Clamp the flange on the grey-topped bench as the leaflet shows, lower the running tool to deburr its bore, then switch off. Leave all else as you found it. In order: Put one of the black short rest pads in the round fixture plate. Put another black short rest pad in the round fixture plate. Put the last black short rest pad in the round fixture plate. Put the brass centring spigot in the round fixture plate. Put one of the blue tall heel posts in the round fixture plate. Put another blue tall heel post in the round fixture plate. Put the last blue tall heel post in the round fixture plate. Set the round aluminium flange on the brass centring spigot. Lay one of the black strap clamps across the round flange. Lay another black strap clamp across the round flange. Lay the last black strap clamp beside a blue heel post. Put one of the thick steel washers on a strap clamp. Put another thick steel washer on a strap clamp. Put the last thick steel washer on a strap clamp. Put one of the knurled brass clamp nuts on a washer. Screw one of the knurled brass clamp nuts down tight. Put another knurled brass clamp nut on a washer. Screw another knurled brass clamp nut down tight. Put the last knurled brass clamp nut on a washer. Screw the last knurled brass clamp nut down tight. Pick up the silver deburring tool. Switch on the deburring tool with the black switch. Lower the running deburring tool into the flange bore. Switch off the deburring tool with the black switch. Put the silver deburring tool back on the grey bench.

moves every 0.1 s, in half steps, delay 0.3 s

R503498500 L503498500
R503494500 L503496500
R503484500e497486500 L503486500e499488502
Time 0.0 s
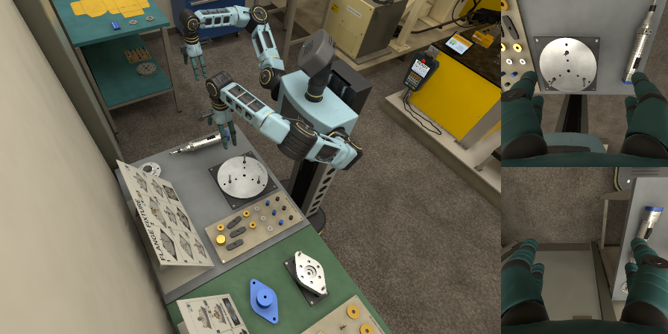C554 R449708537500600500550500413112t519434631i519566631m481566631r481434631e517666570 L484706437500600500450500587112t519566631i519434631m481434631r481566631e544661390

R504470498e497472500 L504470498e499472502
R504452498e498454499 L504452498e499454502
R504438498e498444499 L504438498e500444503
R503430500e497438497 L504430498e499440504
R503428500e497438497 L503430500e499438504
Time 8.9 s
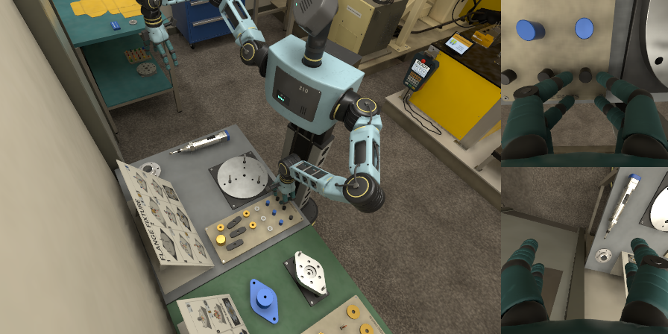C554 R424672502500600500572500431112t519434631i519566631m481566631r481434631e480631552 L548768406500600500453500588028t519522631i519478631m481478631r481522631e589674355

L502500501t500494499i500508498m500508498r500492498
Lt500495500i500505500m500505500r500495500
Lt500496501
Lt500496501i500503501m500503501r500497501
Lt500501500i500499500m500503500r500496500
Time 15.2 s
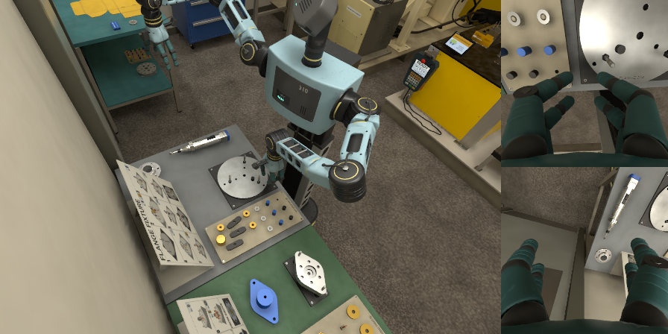C554 R424672502500600500572500431112t519434631i519566631m481566631r481434631e480631552 L537746412498600500455499589028t519522631i519478631m481478631r481522631e585663355

L567584444e596556504
L551596470e559570507
L533594486e528568507
L518578494e502546504
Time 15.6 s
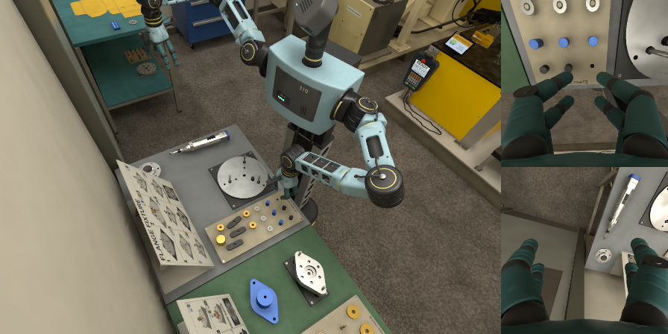C554 R424672502500600500572500431112t519434631i519566631m481566631r481434631e480631552 L548751398499600501454499589028t519522631i519478631m481478631r481522631e605665353

L508560499e492534504
L504538501
hold
hold
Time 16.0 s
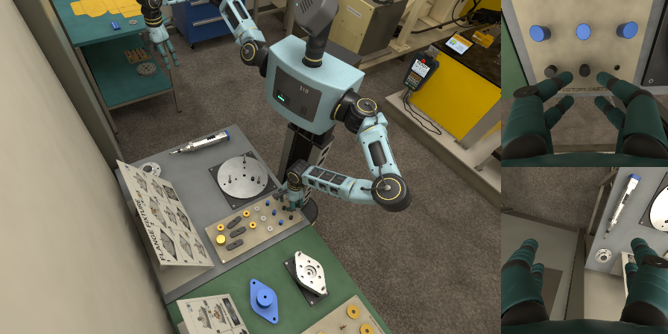C554 R424672502500600500572500431112t519434631i519566631m481566631r481434631e480631552 L553764395500600501454500589028t519522631i519478631m481478631r481522631e607674354

hold
hold
hold
Lt500489500i500511500m500511500r500489500
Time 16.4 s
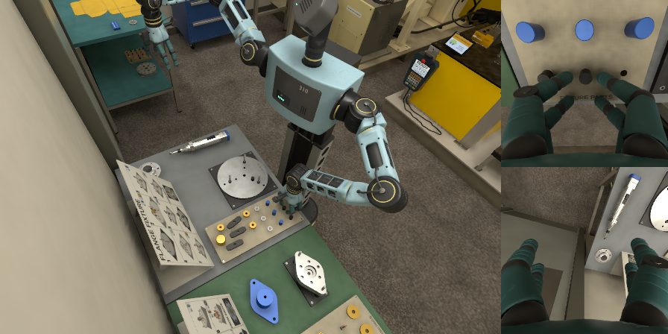C554 R424672502500600500572500431112t519434631i519566631m481566631r481434631e480631552 L554768395500600500454500589028t519522631i519478631m481478631r481522631e607675354

hold
L500502503t500496500i500503499m500504499r500497500
L500502503t500499499i500505498m500507498r500496498
Lt500495497i500511495m500509496r500492496
Lt500492496i500516493m500514494r500486494
L503490500i500513495
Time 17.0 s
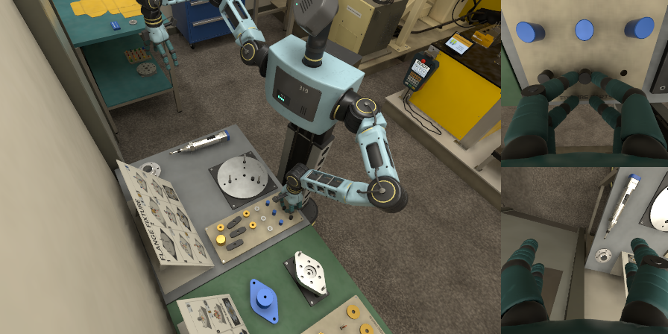C554 R424672502500600500572500431112t519434631i519566631m481566631r481434631e480631552 L553768395500600500454500589014t519515631i519485631m481485631r481514631e606676354

L503474500t500491497i500514495m500509497r500492497
L502448501m500507497
L499420504
L482398509500498500500
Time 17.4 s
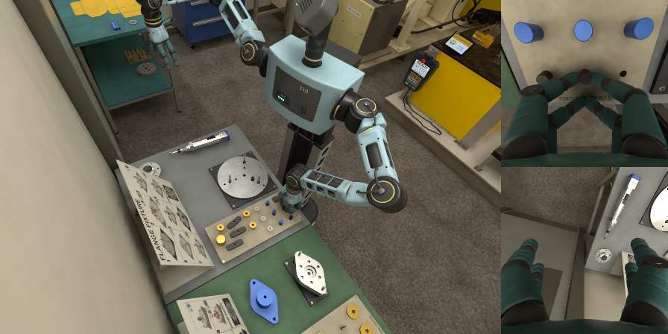C554 R424672502500600500572500431112t519434631i519566631m481566631r481434631e480631552 L553767395500600500454500589011t519514630i519487630m481494627r481506627e607675354

L458384517
L435392534500498500500e428454493
L419420557
L405452577500498500500
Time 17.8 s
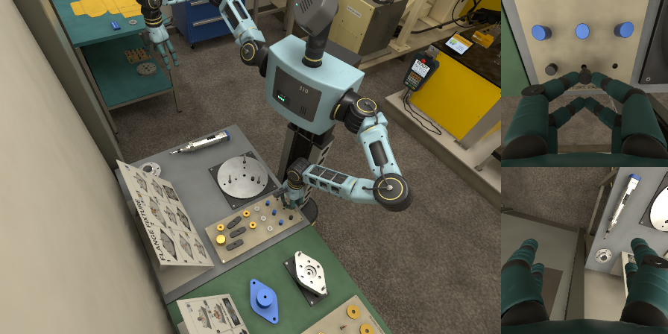C554 R424672502500600500572500431112t519434631i519566631m481566631r481434631e480631552 L553758395499600500453500588011t519514630i519487630m481494628r481506627e609672354

L393476588
L385488592
L381494591502498501500
L378496591
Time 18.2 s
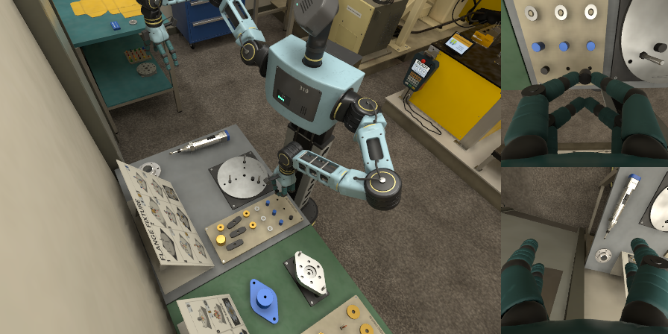C554 R424672502500600500572500431112t519434631i519566631m481566631r481434631e480631552 L539744403500600500452500588011t519514630i519487630m481494628r481506627e590666354

L376498590502496501500
L382512586e378518578
L394532578
L418558562
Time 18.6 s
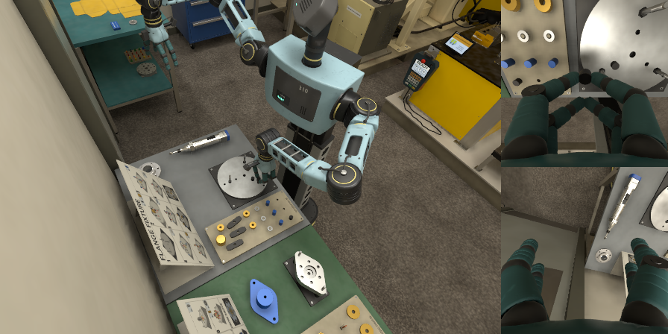C554 R424672502500600500572500431112t519434631i519566631m481566631r481434631e480631552 L521743417501600500452501587011t519514630i519487630m481494628r481506627e566669362

L450582539
L478590518
L493584505
L500564500
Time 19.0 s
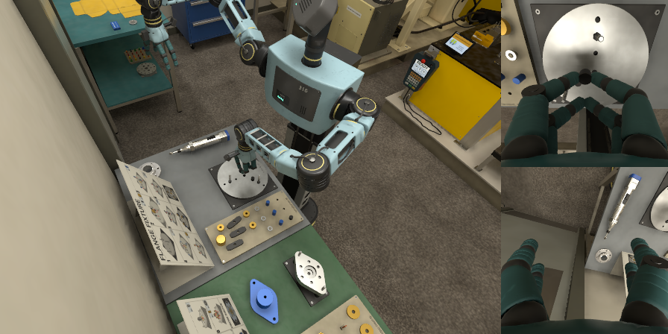C554 R424672502500600500572500431112t519434631i519566631m481566631r481434631e480630552 L506747427501600500450501587011t519514630i519487630m481494628r481506627e554672371

hold
hold
hold
L503502500
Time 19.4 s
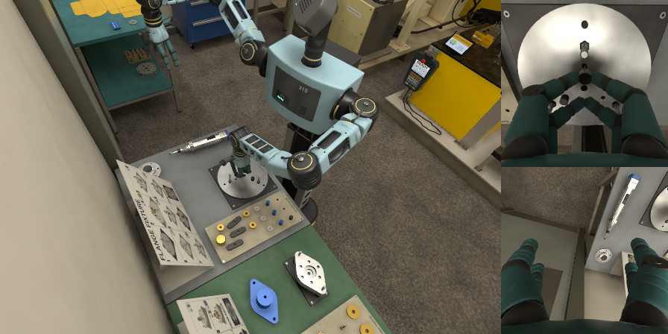C554 R424672502500600500572500431112t519434631i519566631m481566631r481434631e480630552 L503760430501600500450500587011t519514630i519487630m481494628r481506627e551680376

hold
hold
hold
L504500498
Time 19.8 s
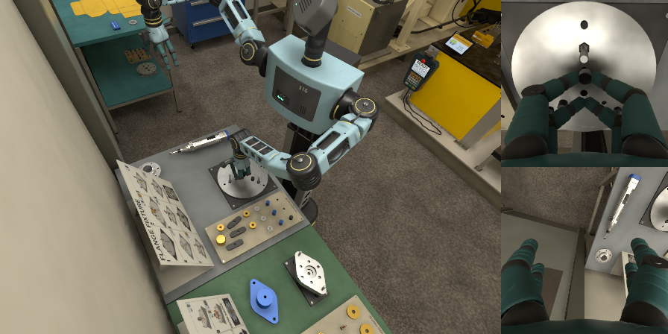C554 R424672502500600500572500431112t519434631i519566631m481566631r481434631e480631552 L503762430500600500450500587011t519514630i519487630m481494628r481506627e551680376

L504502498
L504508498
L504516498
L503522497
L503524500
L503518500
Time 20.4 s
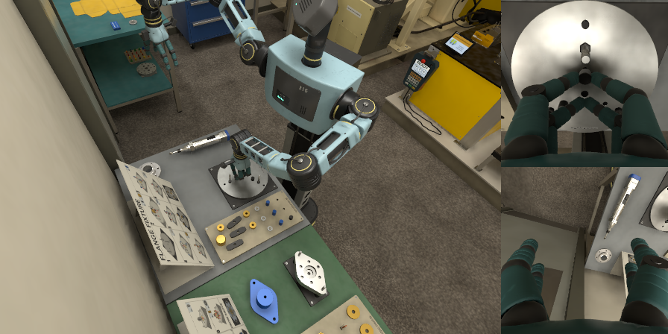C554 R424672502500600500572500431112t519434631i519566631m481566631r481434631e480631552 L503763429500600500450500587011t519514630i519487630m481494628r481506627e551681376

hold
hold
hold
Lt500496499i500507498m500503499r500497499
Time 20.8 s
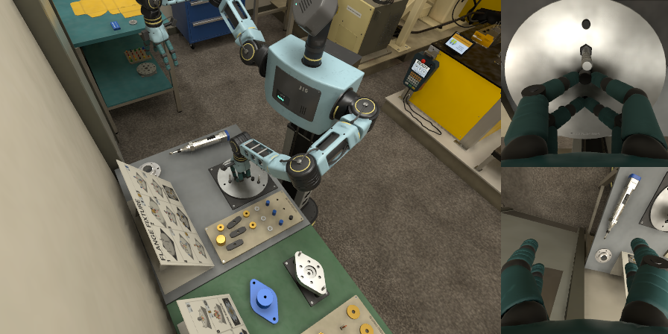C554 R424672502500600500572500431112t519434631i519566631m481566631r481434631e480631552 L503766429500600500450500587011t519514630i519487630m481494628r481506627e551682377

Lt500499500i500499500m500501500r500501500
Lt500502500i500498500m500498500r500502500
Lt500504500i500495500m500496500r500504500
Lt500507500i500492500m500490501r500508501
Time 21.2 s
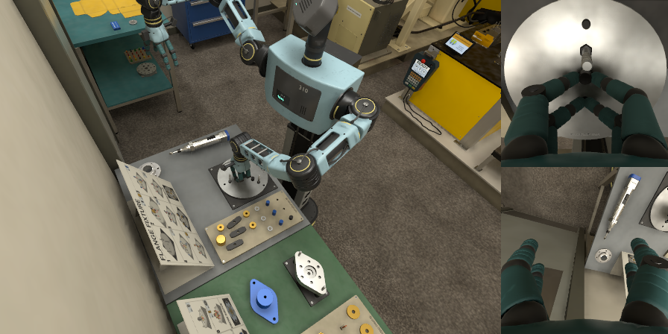C554 R424672502500600500572500431112t519434631i519566631m481566631r481434631e480631552 L503766429500600500450500587012t519515630i519487630m481494628r481507628e551682377

Lt500508500i500491500m500488502r500510502
Lt500508501i500491501m500489503r500510503
Lt500507501i500492501m500492502r500507502
L503486500t500505501r500505501
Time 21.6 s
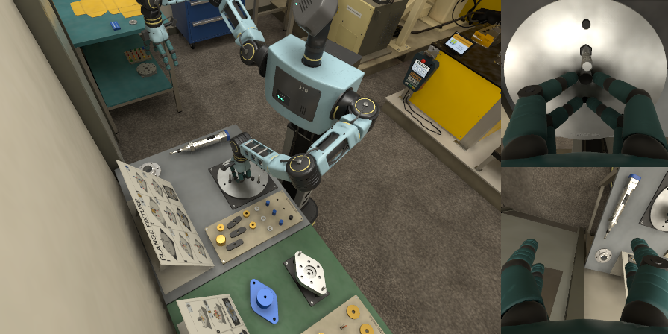C554 R424672502500600500572500431112t519434631i519566631m481566631r481434631e480631552 L503766429500600500450500587023t519520630i519482630m481486629r481514629e551682377

L503458500t500501501i500497501m500496501r500503501
L504424498t500496499i500505499m500504499r500497499
L508394496t500491498i500513497m500511497r500490497
L527390480t500497500i500503500m500499500r500501500
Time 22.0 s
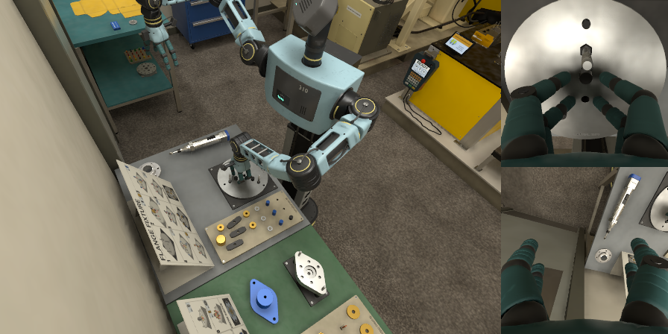C554 R424672502500600500572500431112t519434631i519566631m481566631r481434631e480631552 L503765429500600500450500587035t519526631i519475631m481480631r481520630e551682377

L559410458500498500500t500497500i500504500m500502500r500498500
L586442434t500502501i500495502m500493502r500507502
L607470418
L617486410498498499500r500504501
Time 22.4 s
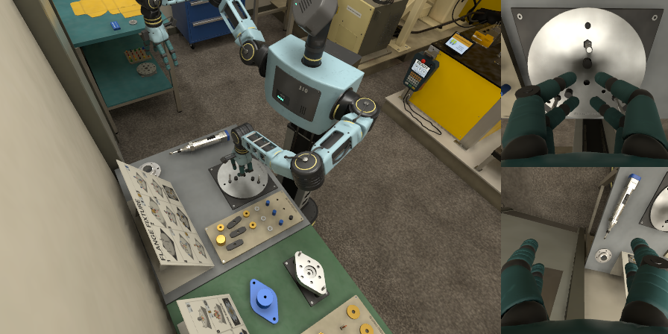C554 R424672502500600500572500431112t519434631i519566631m481566631r481434631e480631552 L506749427499600500450499587023t519521631i519481630m481483630r481518630e555673371

L621494408
L621498411500498497500
L621500411500498497500
L621500411
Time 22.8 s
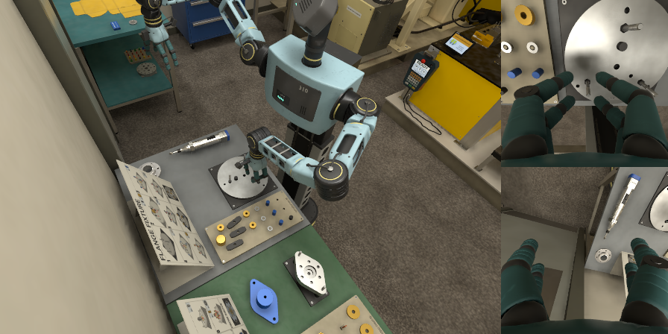C554 R424672502500600500572500431112t519434631i519566631m481566631r481434631e480631552 L522745414498600500449499586027t519522631i519478631m481479631r481521631e572669359

L622500409500498497500e667482483
L619506406e673482498
L610516404498498499500
L597540417
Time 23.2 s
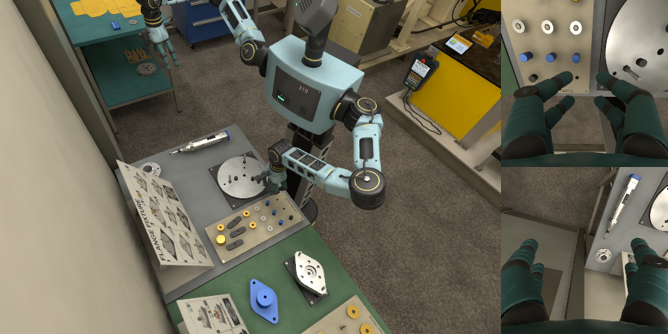C554 R424672502500600500572500431112t519434631i519566631m481566631r481434631e480631553 L539745400499600500449499586028t519522631i519478631m481478631r481522631e596667353

L584570437498498499500
L565592463
L542598480498498499500e522542511
L523590491
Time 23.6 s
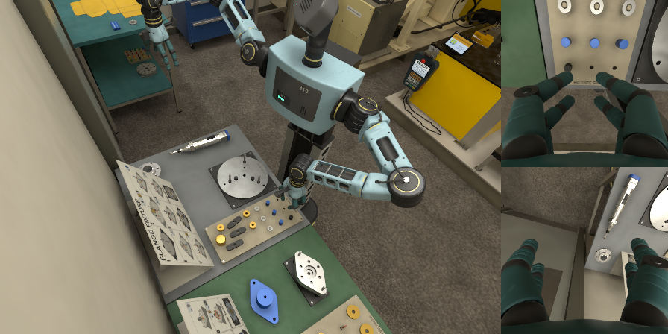C554 R424672502500600500572500431112t519434631i519566631m481566631r481434631e480631552 L555750387499600500448499585028t519522631i519478631m481478631r481522631e619667356

L513572497
L506550499
L503528503
hold
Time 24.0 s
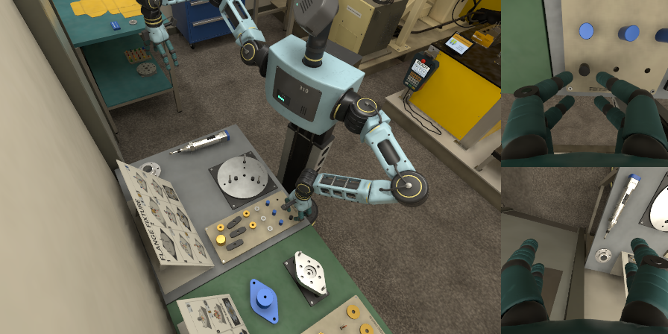C554 R424672502500600500572500431112t519434631i519566631m481566631r481434631e480631552 L559763385500600500447500585028t519522631i519478631m481478631r481522631e622671357

hold
hold
hold
hold
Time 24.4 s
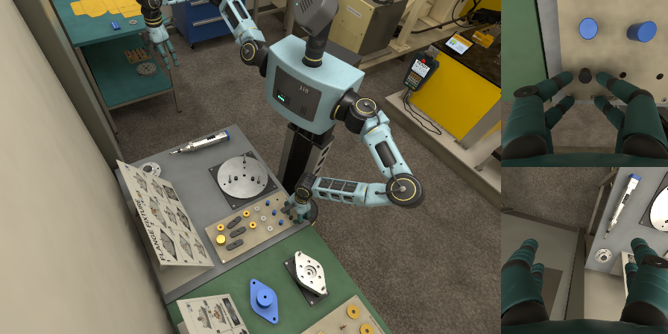C554 R424672502500600500572500431112t519434631i519566631m481566631r481434631e480631552 L560768385500600500447500585028t519522631i519478631m481478631r481521631e620674357

Lt500489500i500511500m500511500r500490500
Lt500497500i500506499m500505499r500495499
L500502500t500494498i500512496m500512496r500489496
Lt500490496i500517493m500517493r500483493
Lt500489496i500517494m500517494r500484494
Li500514495m500512496
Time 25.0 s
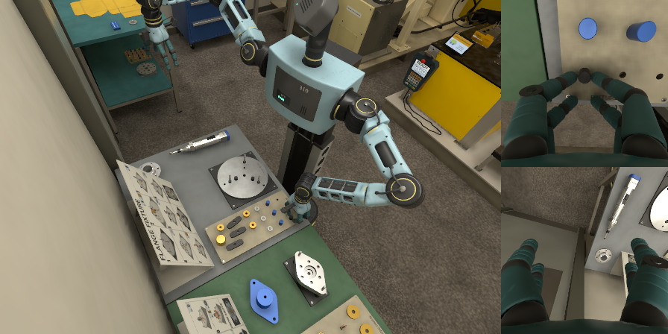C554 R424672502500600500572500431112t519434631i519566631m481566631r481434631e480631552 L560768385500600500447500585016t519516631i519485631m481485630r481515630e620674357

L503490500m500507498r500494498
L503476500
L502452501
L499426504r500493497
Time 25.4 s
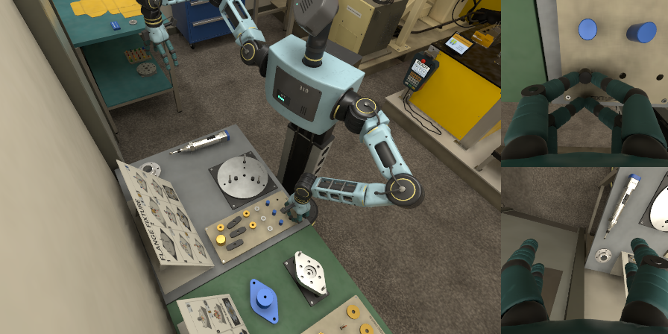C554 R424672502500600500572500431112t519434631i519566631m481566631r481434631e480631552 L560768385499600500447500585010t519514630i519488630m481494628r481506627e620674357

L486404507
L463388511501498498500
L442394530
L425416560e398474473
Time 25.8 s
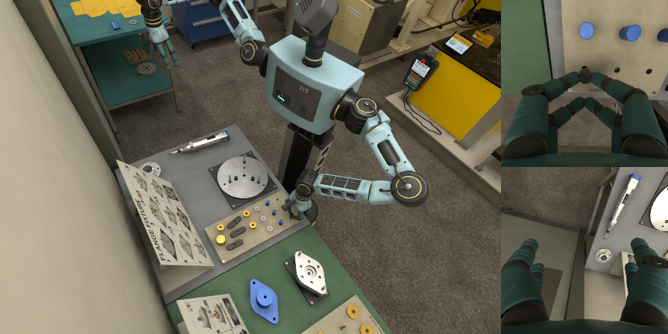C554 R424672502500600500572500431112t519434631i519566631m481566631r481434631e480631552 L559761385499600500447500585010t519514630i519488630m481494628r481506628e622672357

L423446592e364482473
L430470616
L437486627500498500500
L437494627
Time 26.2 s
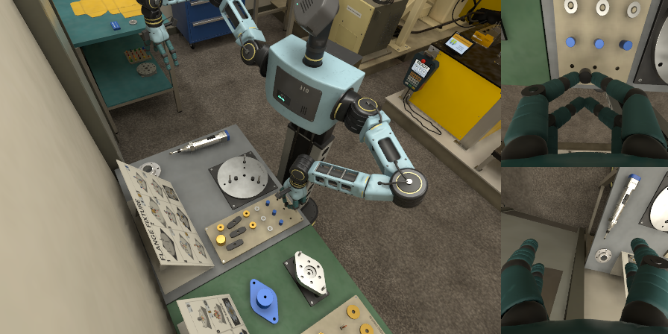C554 R424672502500600500572500431112t519434631i519566631m481566631r481434631e480631552 L549745392500600500446500584010t519514630i519488630m481494628r481506628e612667354

L431498624
L423498621
L417498619
L415498619503498503500
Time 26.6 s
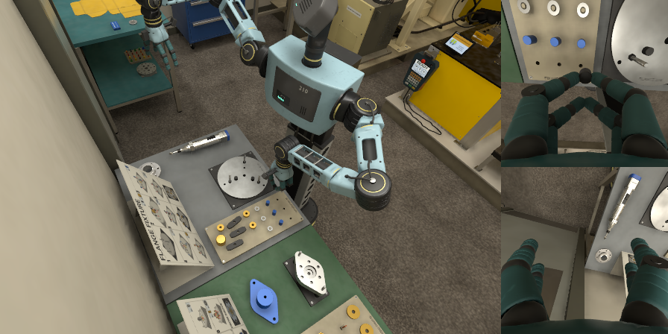C554 R424672502500600500572500431112t519434631i519566631m481566631r481434631e480631552 L538743410501600499446501584010t519514630i519488630m481494628r481506628e587669355

L413500618
L413500618
L421516608502498501500
L431538596
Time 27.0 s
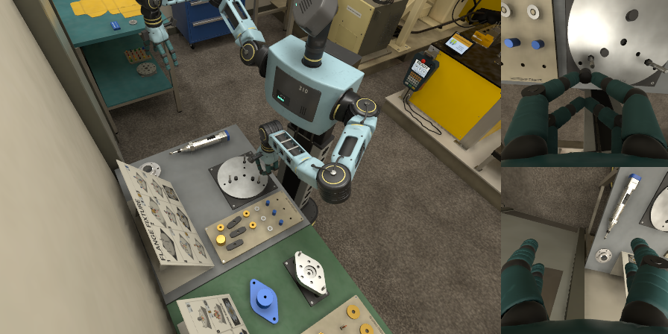C554 R424672502500600500572500431112t519434631i519566631m481566631r481434631e480631552 L525743428501600500445501584010t519514630i519488630m481494628r481506628e564673364

L448564572
L470582543
L488586518
L498580506
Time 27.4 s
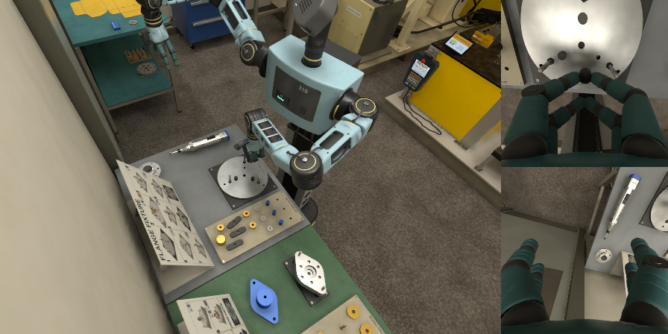C554 R424672502500600500572500431112t519434631i519566631m481566631r481434631e480631552 L514747443501600500444501583010t519514630i519488630m481494628r481506628e549678377

L503560500
L503536500
hold
hold
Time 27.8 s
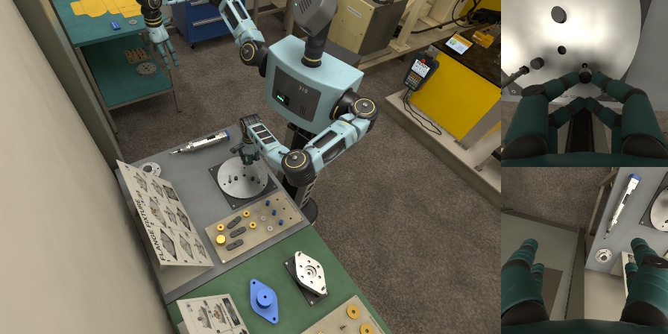C554 R424672502500600500572500431112t519434631i519566631m481566631r481434631e480631552 L512760446501600500444501583010t519514630i519488630m481494628r481506628e548684382

hold
hold
hold
L504502498
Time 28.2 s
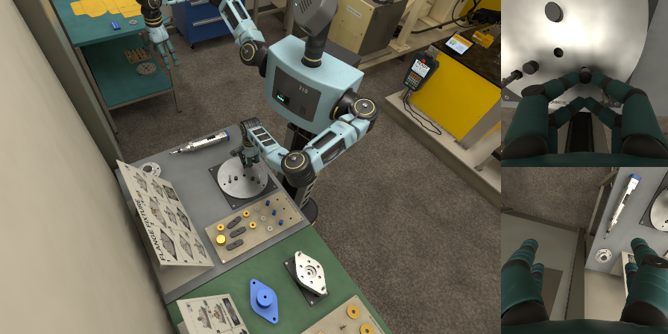C554 R424672502500600500572500431112t519434631i519566631m481566631r481434631e480631552 L512762446500600500444500583010t519514630i519488630m481494628r481506628e548685382

L504504498
L504510498
L504516498
L503520500
L503522500
L503516500
